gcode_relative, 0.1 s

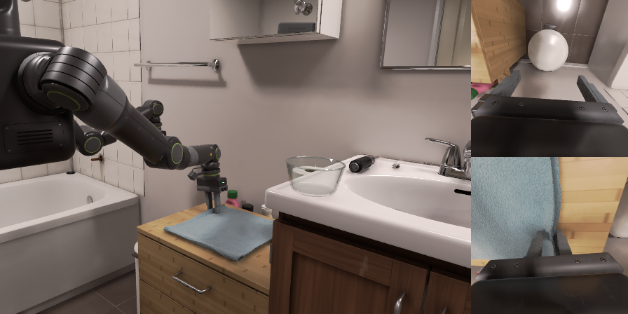R 651 -98 16, 0 -13 -99, -4 99 -13, 25. L 640 236 156, 0 0 -100, 0 100 0, 110. Camera -243 -932 479, 75 62 -21, 64 -77 3

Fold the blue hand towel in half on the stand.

T1 G91 G1 X-0.4 Y-1.9 Z0.0 A0.0 B0.0 C0.0 S14.8
